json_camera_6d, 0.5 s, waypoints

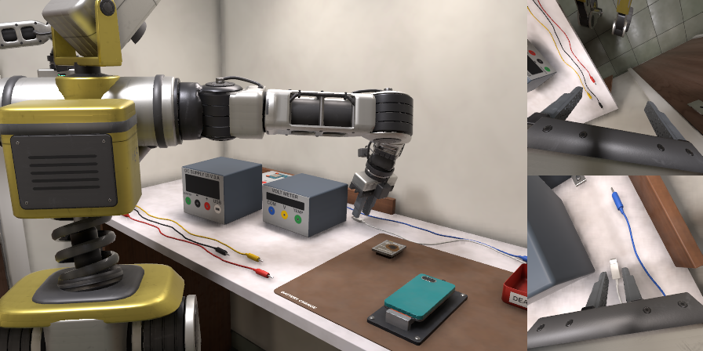R 261 95 1188, -19 81 55, 85 -14 50, 25. L -474 -139 1097, 0 96 26, -100 3 -9, 110. Base. Camera 435, 0 -96 -26
{"right": {"position": [0.261, 0.095, 1.188], "rotation": [-0.482, -0.570, 0.666, 0.855, -0.138, 0.501], "gripper": 0.025}, "left": {"position": [-0.474, -0.139, 1.097], "rotation": [0.099, 0.262, -0.960, -0.995, 0.030, -0.095], "gripper": 0.110}, "base": [0.000, 0.000, 0.000]}

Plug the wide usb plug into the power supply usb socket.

{"right": {"position": [0.262, 0.111, 1.192], "rotation": [-0.452, -0.570, 0.686, 0.875, -0.132, 0.466], "gripper": 0.025}, "left": {"position": [-0.474, -0.139, 1.097], "rotation": [0.099, 0.262, -0.960, -0.995, 0.030, -0.095], "gripper": 0.110}, "base": [0.000, 0.000, 0.000]}
